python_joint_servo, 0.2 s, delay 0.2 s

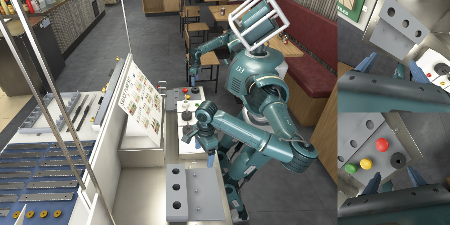R joints 93 99 -106 130 81 -80 57, 281 -400 110, 0 0 -100, -43 -90 0, 73. L joints 111 91 -95 121 -82 104 -129, 323 411 250, 0 0 -100, 35 -94 0, 90. Torso joints 423. Base. Camera 418 992 913, 4 -79 -61, -100 0 -6
right.servo_j([1.632, 1.735, -1.857, 2.272, 1.416, -1.405, 0.997])
right.gripper.move(0.073)
left.servo_j([1.936, 1.593, -1.651, 2.105, -1.433, 1.823, -2.259])
left.gripper.move(0.090)
torso.move(0.423)
base.move(0.000, 0.000, 0.000)

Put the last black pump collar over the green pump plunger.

right.servo_j([1.625, 1.748, -1.970, 2.208, 1.353, -1.300, 0.929])
left.servo_j([1.935, 1.594, -1.652, 2.106, -1.435, 1.821, -2.259])
torso.move(0.424)
